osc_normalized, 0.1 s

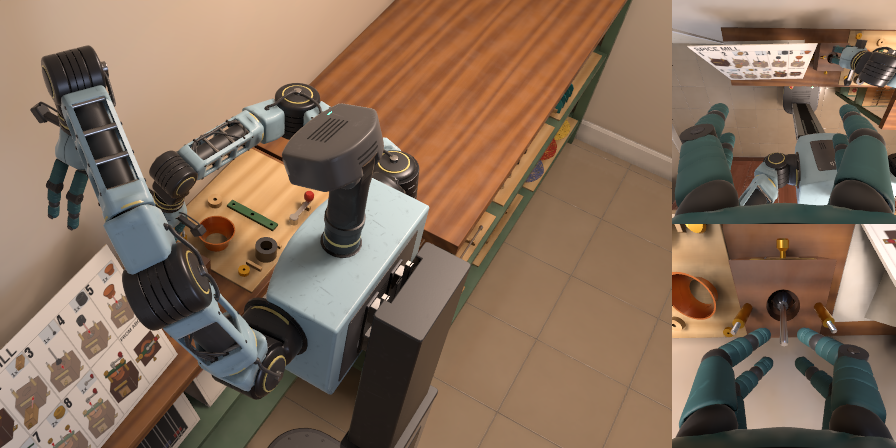R 465 -19 172, 20 2 -98, 0 100 2, 27, tips 19 -21 131, 19 22 131, -19 20 131, -19 -21 131. L 376 212 583, 0 0 -100, 0 -100 0, 112, tips 19 66 131, 19 -66 131, -19 -66 131, -19 66 131. Base. Camera -318 835 1572, 27 -59 -76, -85 -51 9

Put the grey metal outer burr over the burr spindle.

[0.001, 0.001, 0.026, 0.000, 0.000, 0.000, 0.53, 0.000, 0.000, 0.000, 0.000, 0.000, 0.000, 0.000, 0.000, 0.000, 0.000, 0.000, 0.000, 0.000, 0.000, 0.000, 0.000, 0.000, 0.000, -1.00, 0.000, 0.000, 0.000, 0.000, 0.000, 0.000, 0.000, 0.000, 0.000, 0.000, 0.000, 0.000, 0.000, 0.000, 0.000]
